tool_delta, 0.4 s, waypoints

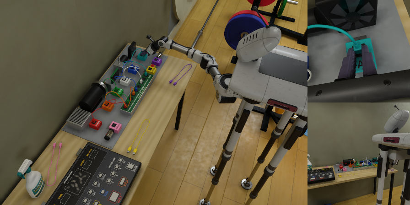R -19 1506 1832, -65 71 27, 38 0 92, 13. Base. Camera 2415, 3 75 66, 100 -4 0

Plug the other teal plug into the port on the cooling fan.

R501500499500500500512 B500500500
